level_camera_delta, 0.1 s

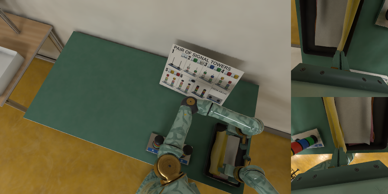R 390 1062 -7, -30 95 12, 89 32 -33, 2. L 461 1062 185, -9 100 2, -93 -10 35, 2. Base. Camera 2005, 0 94 35, 100 0 0

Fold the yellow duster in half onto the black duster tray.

R511504496500500502502 L512504497502500503501 B500500500
